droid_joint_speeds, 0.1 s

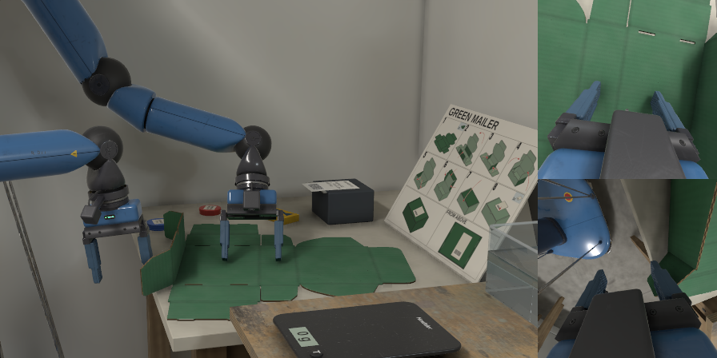R joints -27 -22 112 -4 -83 -57, 297 -121 884, 13 -1 -99, 99 -10 13, 80. L joints -13 25 49 31 -73 -92, 535 -8 870, -6 -50 -86, -99 12 0, 91. Torso joints 830. Base. Camera 397 -1513 1379, 11 97 -23, 99 -11 0

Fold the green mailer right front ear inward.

[0.97, 0.36, -0.29, 0.18, -0.38, -1.03, 0.15, -0.01, -0.01, 0.03, -0.01, -0.01, 0.02, 0.00, 0.000, 0.000, 0.000, 0.00]
